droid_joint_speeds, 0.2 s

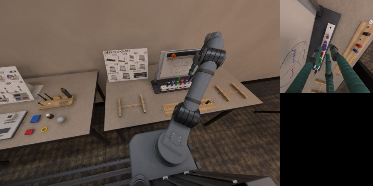R joints 42 -5 42 57 -26 93 143, 551 -384 176, 5 0 -100, -48 -88 -3, 33. Torso joints 688. Base. Camera 14 156 735, 60 -11 -79, -17 -98 0

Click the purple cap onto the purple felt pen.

[0.14, 0.00, -0.15, 0.44, 0.10, -0.33, -0.28, 0.74, 0.000, 0.000, 0.000, 0.00]
